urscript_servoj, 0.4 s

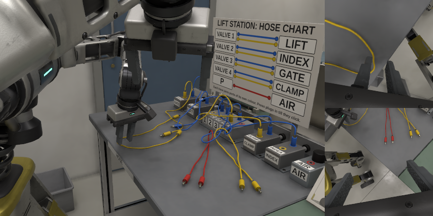R joints 134 68 -100 111 133 -85 -24, 358 -206 317, 10 51 -85, 96 -28 -5, 100. L joints 93 40 -105 132 91 -91 -147, 274 163 40, -13 22 -97, -85 -52 0, 26. Torso joints 387. Base. Camera 287 -673 431, 12 94 -33, 99 -12 0
servoj([2.3426, 1.1951, -1.7527, 1.9420, 2.3282, -1.4855, -0.4123]) # right
rq_move(23) # right
servoj([1.6269, 0.7033, -1.8277, 2.2985, 1.5921, -1.5947, -2.5740]) # left
rq_move(195) # left
set_torso([0.387])
set_base([0.000, 0.000, 0.0000])

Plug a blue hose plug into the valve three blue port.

servoj([2.3444, 1.1911, -1.7515, 1.9382, 2.3301, -1.4877, -0.4108]) # right
servoj([1.8188, 0.7442, -1.6810, 2.2875, 1.8807, -1.7174, -2.6073]) # left
set_torso([0.386])
